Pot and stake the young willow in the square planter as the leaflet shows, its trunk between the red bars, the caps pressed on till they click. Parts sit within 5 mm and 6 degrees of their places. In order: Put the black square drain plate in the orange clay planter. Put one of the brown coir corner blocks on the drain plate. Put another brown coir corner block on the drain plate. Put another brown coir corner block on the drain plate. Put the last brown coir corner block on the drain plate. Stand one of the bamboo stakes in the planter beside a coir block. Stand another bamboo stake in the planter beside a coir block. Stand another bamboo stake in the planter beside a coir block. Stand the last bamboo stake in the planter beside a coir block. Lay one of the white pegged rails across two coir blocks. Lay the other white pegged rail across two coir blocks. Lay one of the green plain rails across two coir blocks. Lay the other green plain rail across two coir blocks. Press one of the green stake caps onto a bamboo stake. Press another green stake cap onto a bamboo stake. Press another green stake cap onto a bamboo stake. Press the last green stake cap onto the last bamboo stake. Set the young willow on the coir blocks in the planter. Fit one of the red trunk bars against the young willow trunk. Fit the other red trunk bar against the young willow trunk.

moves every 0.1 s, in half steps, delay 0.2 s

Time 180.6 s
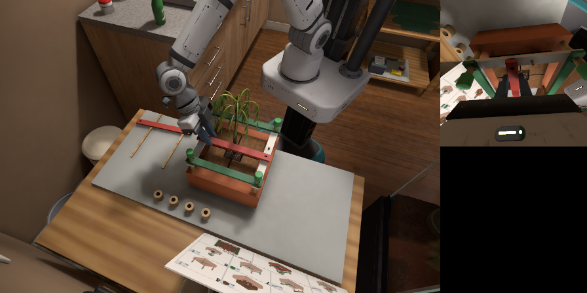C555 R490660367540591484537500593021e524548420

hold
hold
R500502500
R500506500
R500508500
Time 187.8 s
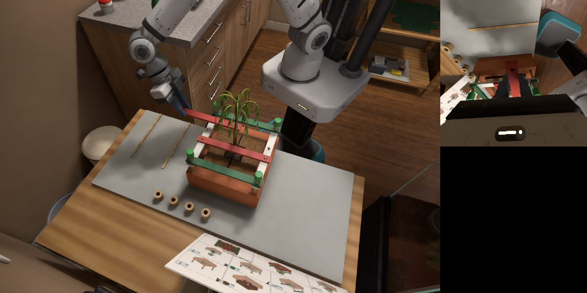C555 R474654389539591485536500593021e519547431

R580510454
R561512459
R538512469
R520508478
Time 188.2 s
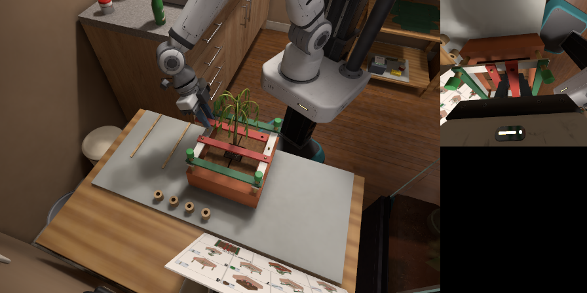C555 R491656380539591485536500593021e527543428

R509504489
R502502497
R500500500
hold
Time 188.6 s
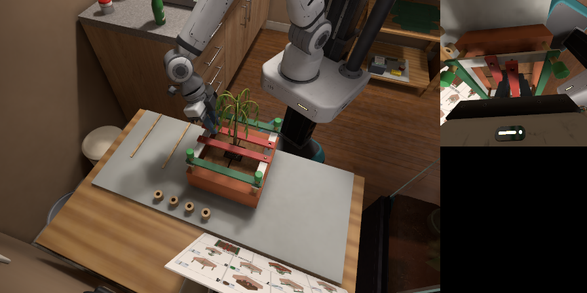C555 R494657377539591484536500593021e528543426

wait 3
R500502500
R500506500
R500510500
R500512500
R500512500
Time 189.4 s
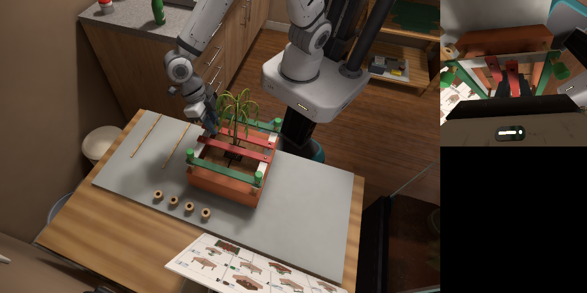C555 R494658377539591484536500593021e527544426

R502510501
R502508501
R500504500
hold
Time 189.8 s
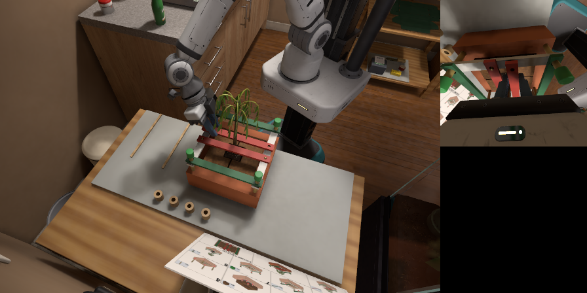C555 R494660377540591484536500593021e526544425

hold
hold
R500502500
R500506500
R500508500
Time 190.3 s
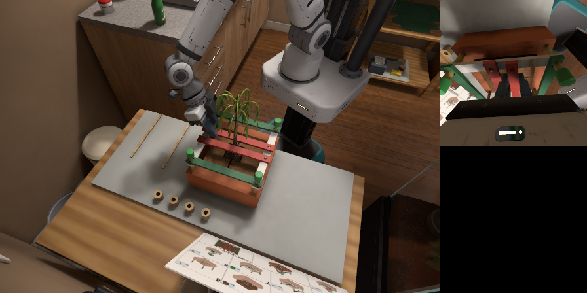C555 R494661377539591484536500593021e526545425

R500506500502500501510
R502502501502500501509
R502500501500500500500
hold
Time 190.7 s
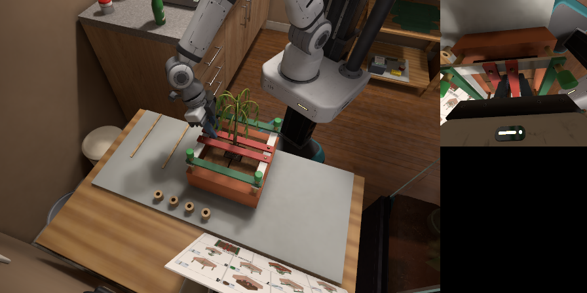C555 R494662377539591485536500593031e525545424

hold
R496490502
R492476504500500500520
R485450506
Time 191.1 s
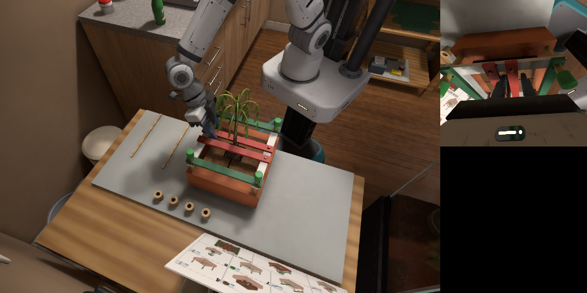C555 R493662377539591485536500593030e525545425

R482430506
R485412506
R487408507
R478420515
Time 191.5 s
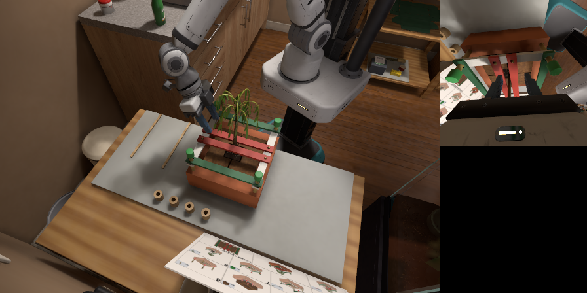C555 R490648378539591485536500593050e530541429

R463446524
R445482533
R435512540
R439526538
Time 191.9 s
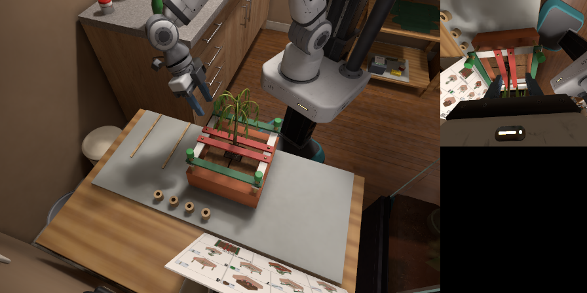C555 R483637383539591485537500593050e530539433

R451526530
R468518521
R479510514
hold
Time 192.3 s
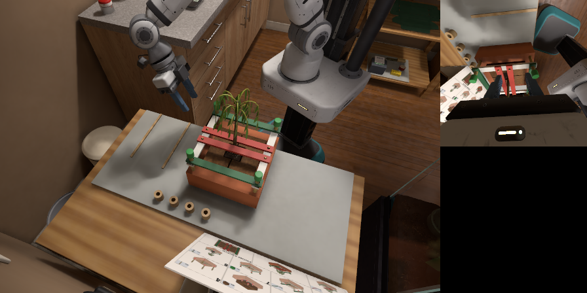C555 R473641389539591485536500593050e522543434

hold
R500500500
hold
hold
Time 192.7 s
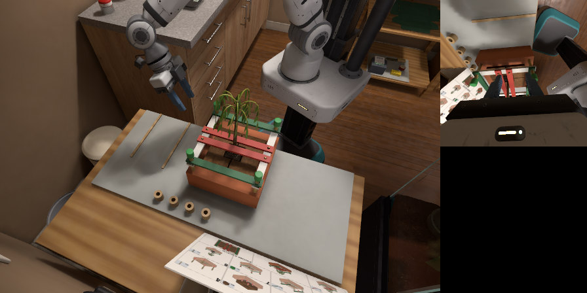C555 R471642390539591485536500593050e522544434

hold
hold
hold
hold
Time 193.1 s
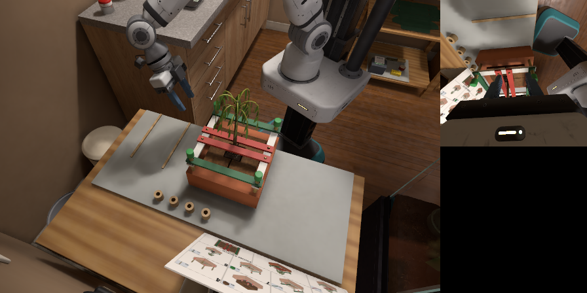C555 R471642390539591485536500593050e522544434

hold
hold
hold
hold
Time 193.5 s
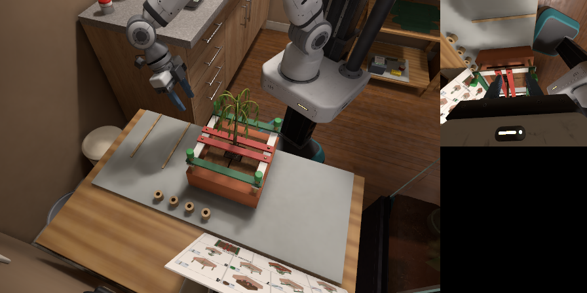C555 R471642390539591485536500593050e522544434

done
